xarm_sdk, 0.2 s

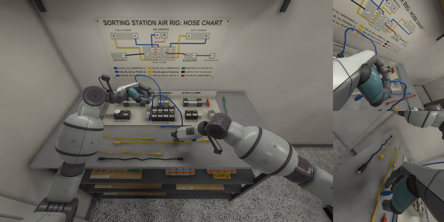R 532 -95 39, 43 0 -90, 3 100 1, 35, tips 21 31 153, 34 86 154, 9 87 154. L 605 60 264, -19 -92 -34, -98 13 17, 0, tips 23 -47 134, 28 -65 136, 9 -56 78. Base. Head 0 45. Camera 119 0 664, 71 0 -71, 0 -100 0
right.set_servo_cartesian([532.1, -95.3, 39.1, 179.2, 25.7, 178.2])
right.set_gripper_position(250)
right.move_thumb(21.1, 31.2, 153.0)
right.move_index(33.6, 86.4, 154.3)
right.move_middle(8.7, 86.7, 154.1)
left.set_servo_cartesian([604.6, 59.9, 263.9, 153.7, -67.7, -73.3])
left.set_gripper_position(0)
left.move_thumb(23.5, -47.4, 134.0)
left.move_index(27.8, -65.1, 136.0)
left.move_middle(8.7, -55.9, 78.5)
base.move(0.0, 0.0, 0.0)
head.move(-0.1, 45.0)

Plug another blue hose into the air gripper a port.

right.set_servo_cartesian([531.8, -95.8, 39.4, 179.2, 25.6, 178.2])
right.set_gripper_position(206)
right.move_thumb(21.1, 33.3, 153.0)
right.move_index(33.6, 83.2, 154.3)
right.move_middle(8.8, 83.6, 154.1)
left.set_servo_cartesian([604.1, 59.4, 264.2, 153.7, -67.8, -73.3])
left.set_gripper_position(3)
left.move_thumb(28.1, -70.9, 119.5)
left.move_index(32.7, -44.0, 120.5)
left.move_middle(8.7, -56.0, 78.4)
